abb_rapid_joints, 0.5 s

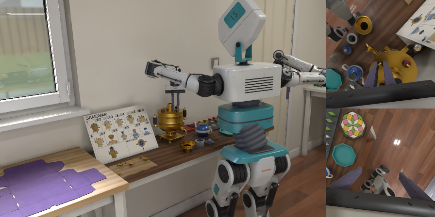R joints 138 100 -105 143 -67 115 -73, 220 -360 299, 0 0 -100, -85 -53 0, 128. L joints 110 41 -113 95 104 -80 26, 491 219 220, 0 0 -100, 40 91 0, 17. Torso joints 357. Base. Camera -1276 957 730, 91 -33 -25, -35 -93 -4
T_ROB_R: MoveAbsJ [138.2,100.2,-105.0,142.8,-67.4,115.3,-73.1], vmax, fine, tool0;
T_ROB_R: g_MoveTo 128.0;
T_ROB_L: MoveAbsJ [109.6,41.1,-112.6,94.8,103.9,-79.8,25.7], vmax, fine, tool0;
T_ROB_L: g_MoveTo 16.8;
Set_torso [357.4];
Set_base [0.0,0.0,0.0];

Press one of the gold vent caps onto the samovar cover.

T_ROB_R: MoveAbsJ [138.1,99.8,-105.2,142.5,-67.5,115.0,-73.1], vmax, fine, tool0;
T_ROB_L: MoveAbsJ [108.2,40.9,-112.9,94.4,103.0,-78.7,25.6], vmax, fine, tool0;
T_ROB_L: g_MoveTo 0.2;
